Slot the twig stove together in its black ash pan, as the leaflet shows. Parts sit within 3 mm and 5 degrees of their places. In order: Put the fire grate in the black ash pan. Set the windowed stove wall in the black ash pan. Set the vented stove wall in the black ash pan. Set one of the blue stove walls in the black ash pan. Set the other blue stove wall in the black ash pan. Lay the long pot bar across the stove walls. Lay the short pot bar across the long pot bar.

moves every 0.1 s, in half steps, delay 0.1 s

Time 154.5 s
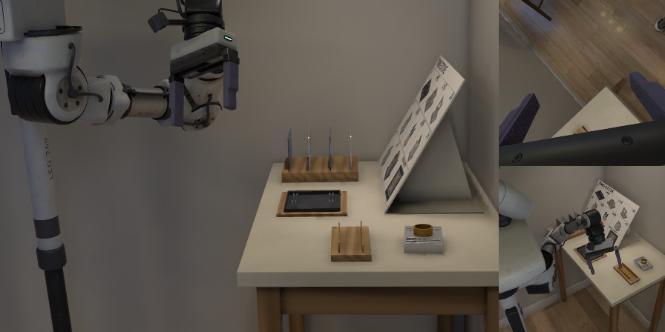C514 R479560576497588452425530559110e468571669

hold
B500503500
B500509500
B500518500
B500526500
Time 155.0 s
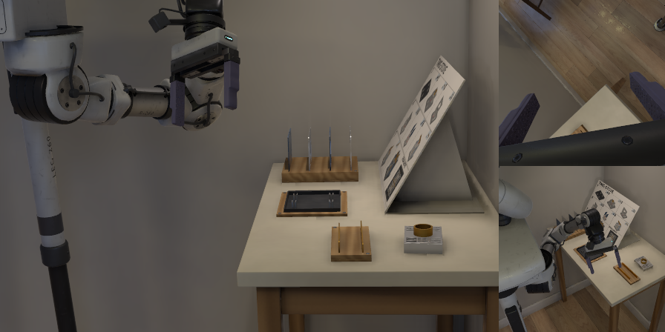C514 R480560578497588452425529559110e469571670

B500532500
B500536500
B500537500
B500535500
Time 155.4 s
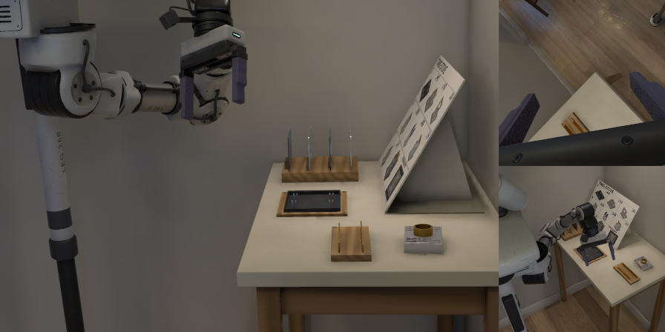C514 R483560592497588452425530559110e471571683

B500530500
B500524500
B500516500
hold
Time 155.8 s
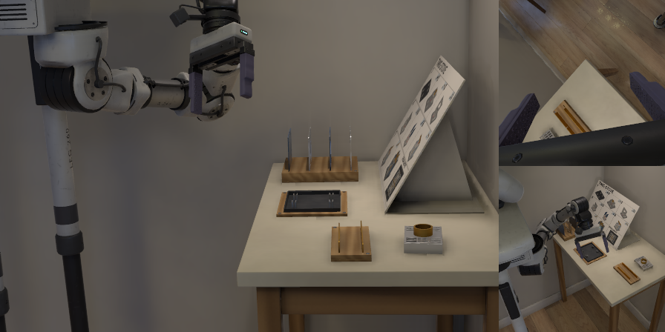C514 R485560604497588452425530559110e474571696

hold
hold
hold
hold
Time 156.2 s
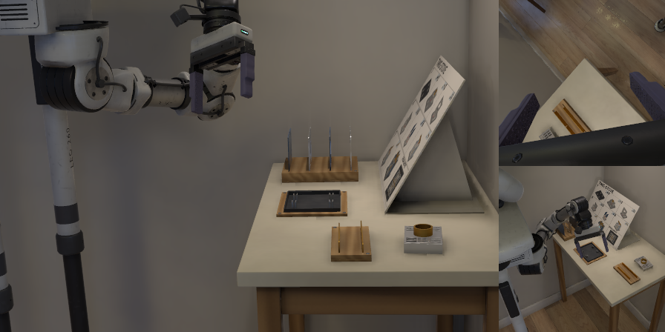C514 R485560604497588452425530559110e475571698

hold
hold
R516510498502508491460e497488503
R532520496506520482460e493482514
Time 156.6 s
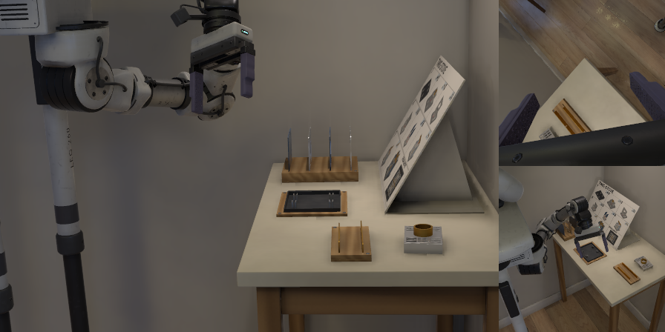C514 R486561604497588452425530560110e475571698

R542526496508536471460e491472514
R547528497508552465500e498482507
R549530497509560461460e500480502
R549530497511560460464e507494496
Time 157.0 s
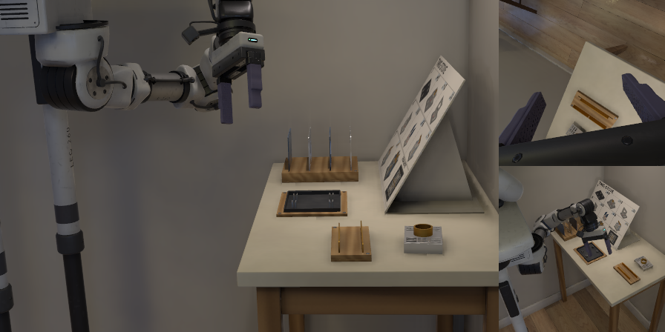C514 R495566604502590457455539580086e473567699

R549530497513560460500e513504487
R548530495513562462500e510496491
R549530497516562463500e506482499
R547528497516562465500e509486494
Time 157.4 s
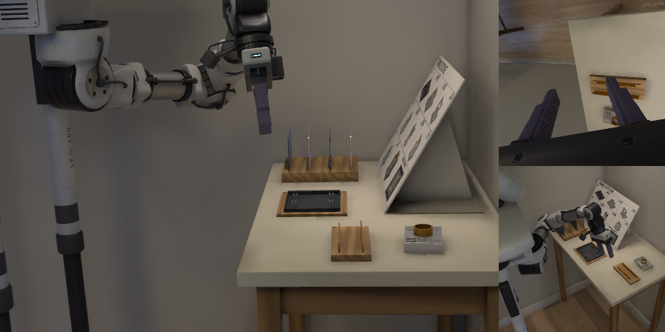C514 R506573603510593464506536593057e475566698

R546528495519564467500
R548530495519564467500
R549530497521562468500
R549528497522562470500
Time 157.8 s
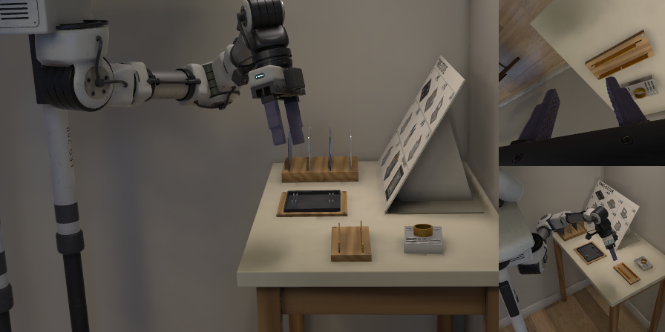C514 R516579603517594470555516582057e478565696

R547528497524564472500e515492486
R547530497524564472500e512490489
R548528495524564474500e514488488
R548528495527564475500e514488490
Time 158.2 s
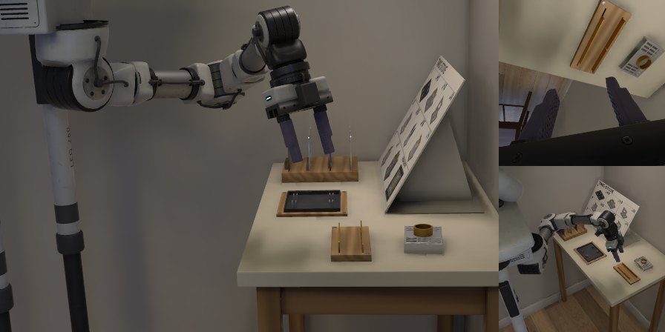C514 R526586602523595478587490548057e481564693

R547528497527564475500e513488487
R547528497527562477500e512486489
R549528497530562478500e514480488
R548530495532564480500
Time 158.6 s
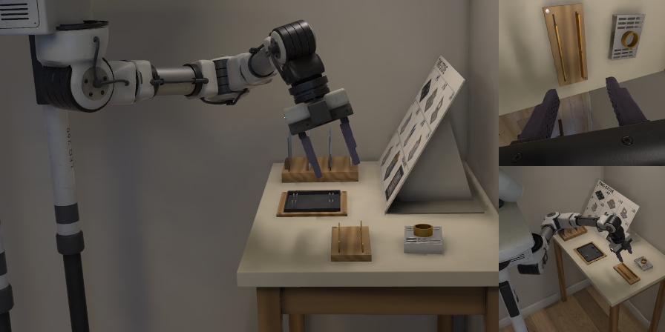C514 R537592602530594485595469500057e484562691

R548528495533564482500e518494479
R547528497533562484500e516496482
R547530497535562483500
R547528497536562485500
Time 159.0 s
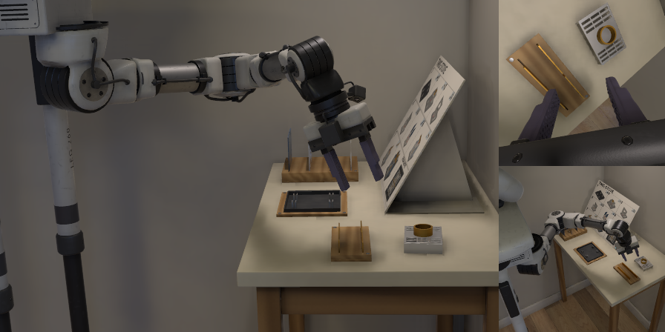C514 R547598601536593493579465449057e488559686

R546528495538562487500
R546528495538562489500
R548528495538562489500
R547530497537558491500
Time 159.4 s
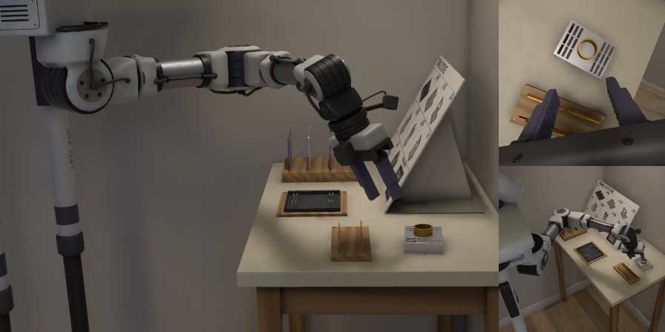C514 R557604601542591501544480412057e492555681

R545530497531544493500e519480469
R542530496523528492500
R536532497513512495500
R529532499505502497500
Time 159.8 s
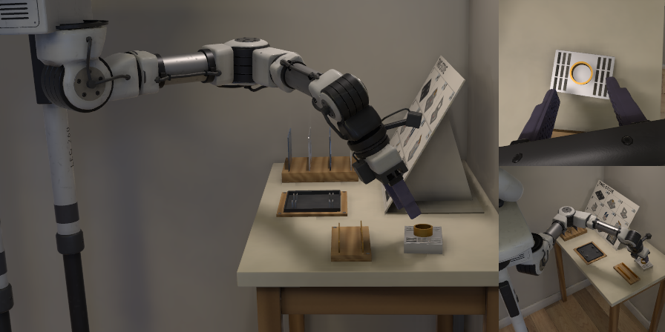C514 R567611600547588507516499401057e496551676

R516518500
hold
hold
hold
